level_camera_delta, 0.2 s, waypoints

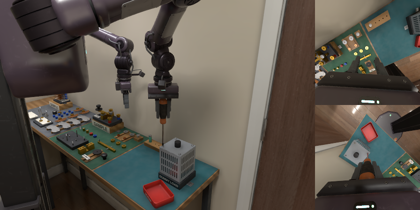R 17 350 814, 0 100 0, -100 0 -2, 29. L -161 399 1068, 0 100 0, 24 0 -97, 44. Base. Camera 647, 0 36 93, 100 1 0

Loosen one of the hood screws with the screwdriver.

R500500500500466500471 L500500500 B500500500
